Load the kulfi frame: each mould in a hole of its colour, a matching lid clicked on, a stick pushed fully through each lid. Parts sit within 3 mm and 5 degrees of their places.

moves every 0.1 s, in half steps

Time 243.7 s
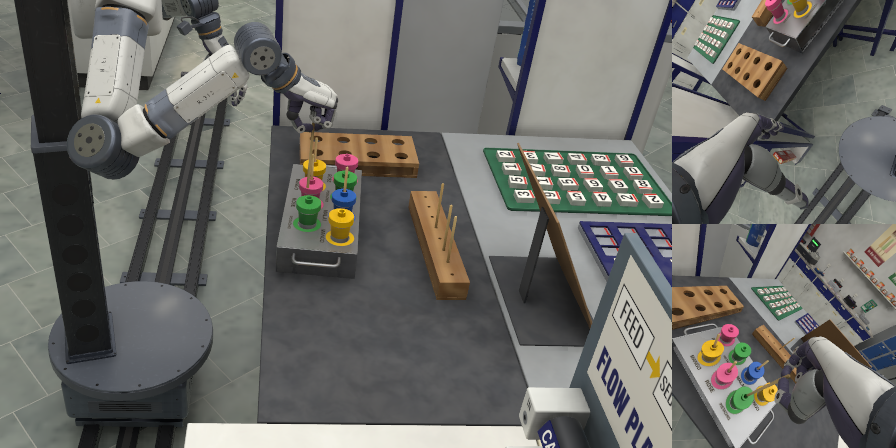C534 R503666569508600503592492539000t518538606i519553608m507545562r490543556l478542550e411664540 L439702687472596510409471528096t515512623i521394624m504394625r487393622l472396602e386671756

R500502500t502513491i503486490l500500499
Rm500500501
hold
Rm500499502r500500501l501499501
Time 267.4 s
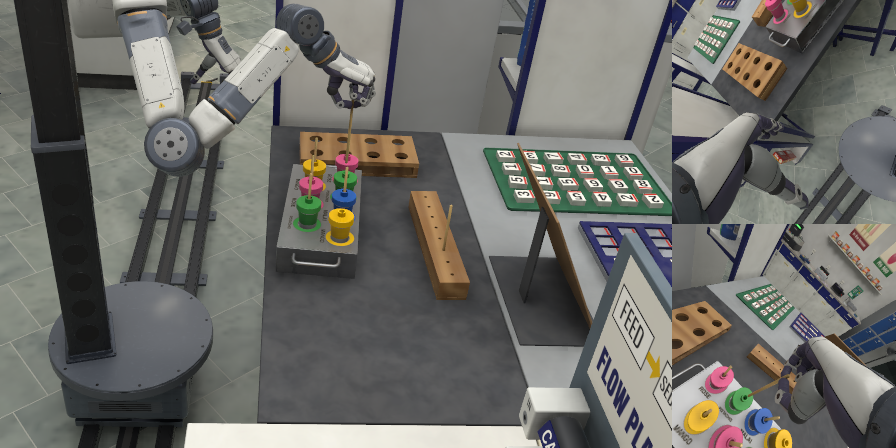C534 R522666596508600502597492522000t517538606i519553608m507545563r490543556l478542551e441667549 L439702687472596510409471528096t515512623i521394624m504394625r487393622l472396602e386671756

R500506500t504524481i506475479m500501499r500501499
Rt503521485i505478483m500501498r500501498l500501499
Rt503517489i504482487
Rt502515490i503484489
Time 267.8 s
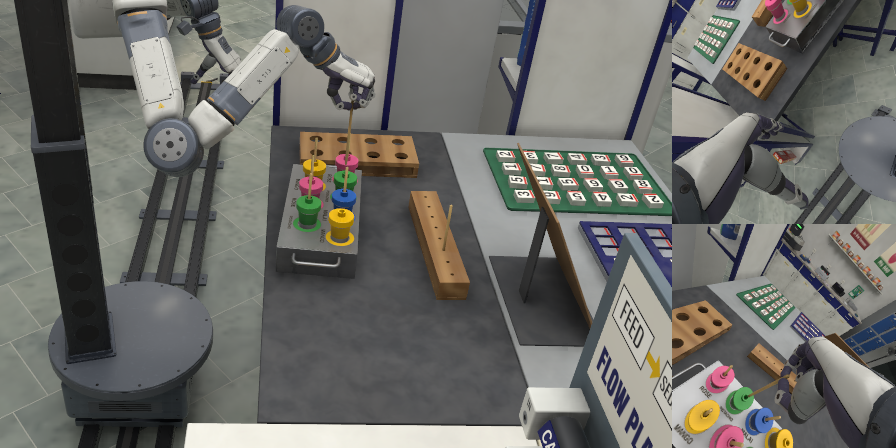C534 R522666596508600502597492522000t517538607i519553609m507546561r490544554l478543550e440667549 L439702687472596510409471528096t515512623i521394624m504394625r487393622l472396602e386671756

Rm500500501
hold
Rr500500501l501499501
hold
hold
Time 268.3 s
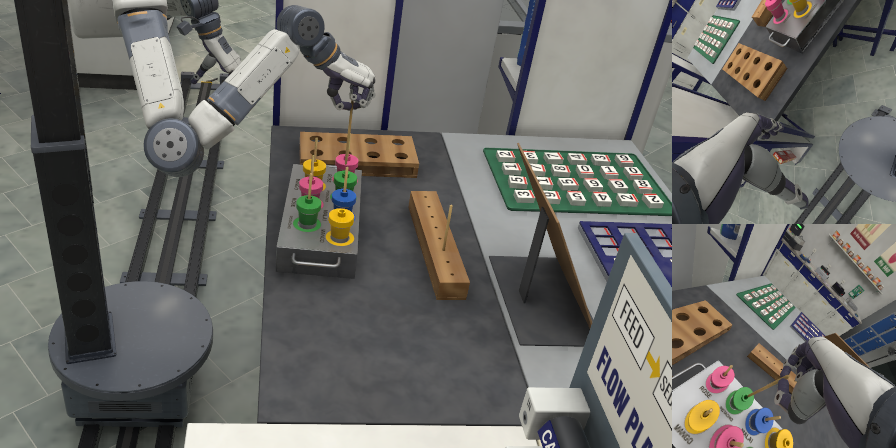C534 R522666596508600502597492522000t517537607i519552609m507546562r490544555l478542550e440667549 L439702687472596510409471528096t515512623i521394624m504394625r487393622l472396602e386671756

R500510500
R502520501
R501526502
R500524500499500498500
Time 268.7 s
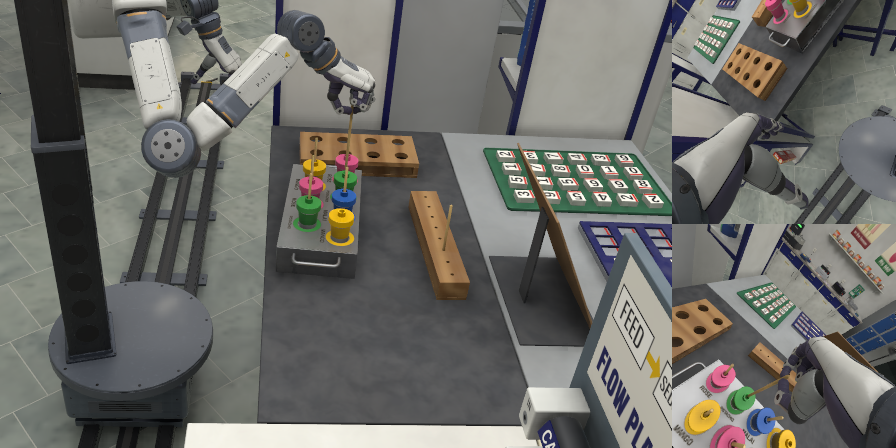C534 R522669596508600502597492522000t517537607i519552609m507546562r490544555l478542550e438668550 L439702687472596510409471528096t515512623i521394624m504394625r487393622l472396602e386671756

R500520500
R500514500
R500510500
R500508500
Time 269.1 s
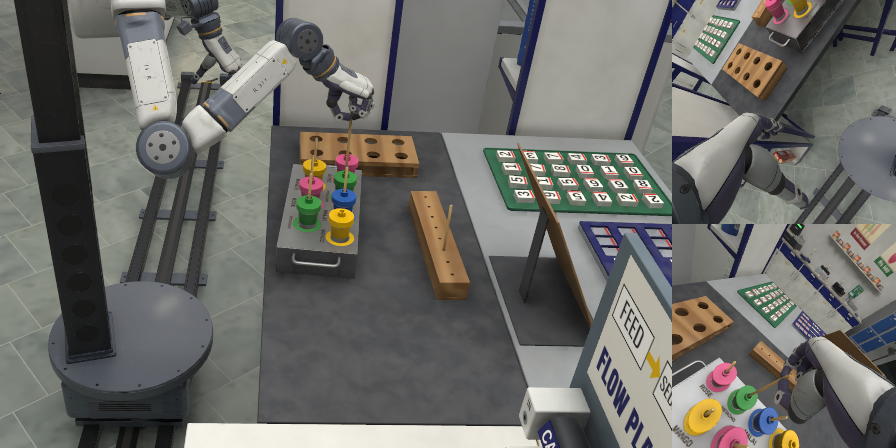C534 R522672596509600502597491522000t517537606i519552609m507546562r490544555l478542550e436669550 L439702687472596510409471528096t515512623i521394624m504394625r487393622l472396602e386671756

R500506500
R500508500t504519488i504482487m500499501
R502508499t504521486i504480484
R502510499t505524483i505477481
